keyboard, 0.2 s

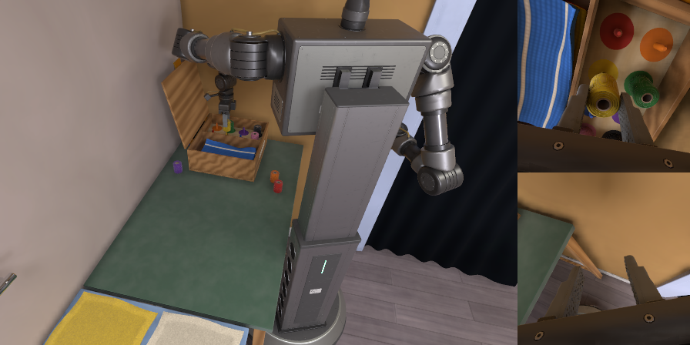R 452 781 1185, -24 72 66, 93 -2 36, 50. L -108 815 1297, 0 100 0, 13 0 99, 36. Base. Camera 969, 4 65 76, 100 -6 0

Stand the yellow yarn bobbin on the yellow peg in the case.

L> f10 x10
